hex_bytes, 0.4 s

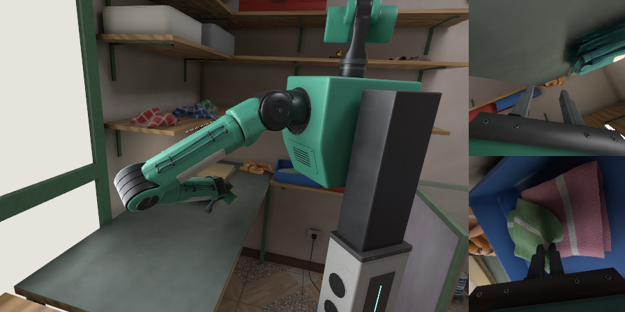R 437 523 1581, -41 89 21, 80 46 -38, 8. L -6 495 1085, 19 48 86, -74 -50 45, 46. Base. Camera 1387, 1 28 96, 100 -5 0

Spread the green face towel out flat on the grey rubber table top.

8208E07B77B37EC80AF0F800800800800800800960800800800
